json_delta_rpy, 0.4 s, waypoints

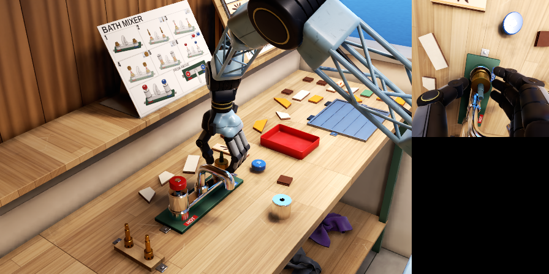R 757 -162 86, 1 0 -100, -99 -12 -1, 50, tips 0 -38 176, 30 36 178, 0 36 178, -30 35 178. Camera 111 793 820, 52 -70 -49, -81 -59 -2

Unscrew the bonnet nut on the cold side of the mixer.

{"arm": {"position": {"x": 0.0, "y": 0.2, "z": -0.6}, "rotation": {"roll": 0.1, "pitch": 0.0, "yaw": -42.8}, "grip": 0.22, "thumb": {"thumb_x": 0.0, "thumb_y": 10.6, "thumb_z": 0.0}, "index": {"index_x": 0.0, "index_y": -6.7, "index_z": 0.0}, "middle": {"middle_x": 0.0, "middle_y": -6.8, "middle_z": 0.0}, "ring": {"ring_x": 0.0, "ring_y": -9.3, "ring_z": 0.3}}}
